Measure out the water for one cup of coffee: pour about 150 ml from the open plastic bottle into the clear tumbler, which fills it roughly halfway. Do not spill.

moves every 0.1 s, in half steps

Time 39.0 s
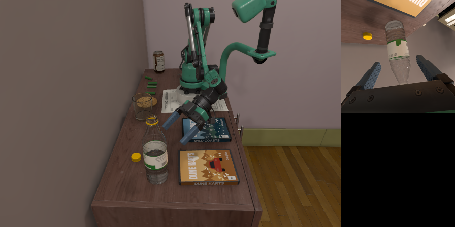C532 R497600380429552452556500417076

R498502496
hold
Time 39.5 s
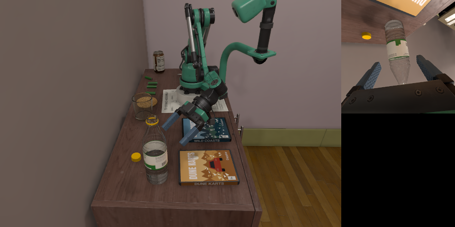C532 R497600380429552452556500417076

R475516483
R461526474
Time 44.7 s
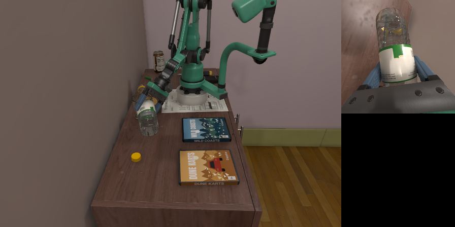C532 R473607421447570453437430467059

R500498496480498495500
R500496496476498495500
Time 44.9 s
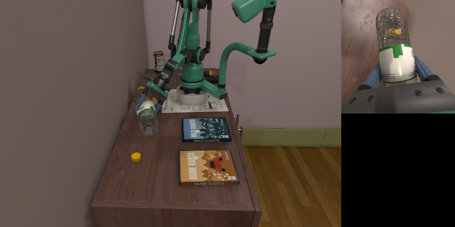C532 R473606420448568448436429471059

R500494498476500495500
R500494498478500495500
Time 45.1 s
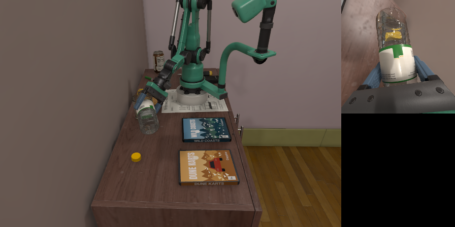C532 R473606420449564442435428477059

R500494498484500497500
R500492500488500499500
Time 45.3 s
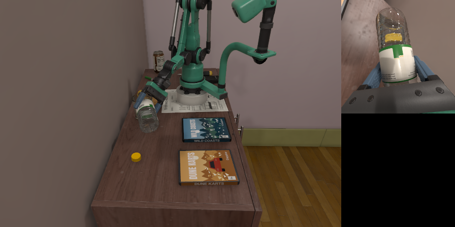C532 R473605420450561438434427482059

R502494500492500498500
R500496500496500498500
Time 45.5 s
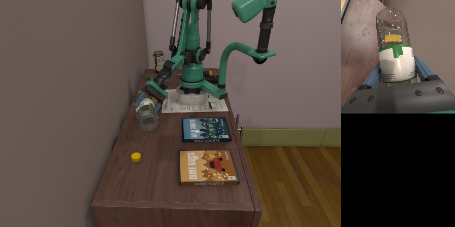C532 R473605420451559436433427484059

R500496500496500500500
R500496500496500500500
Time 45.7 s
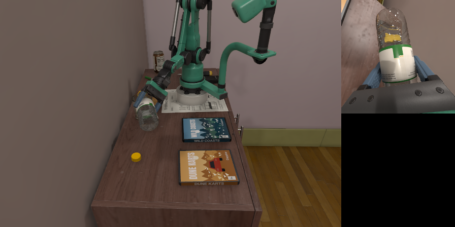C532 R473604420451558435433427485059

hold
R500498500498500498500
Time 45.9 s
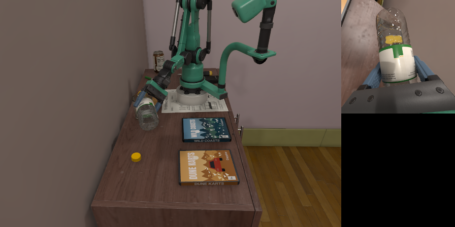C532 R473604420451558435433427486059

R500496502496500498500
R500496502
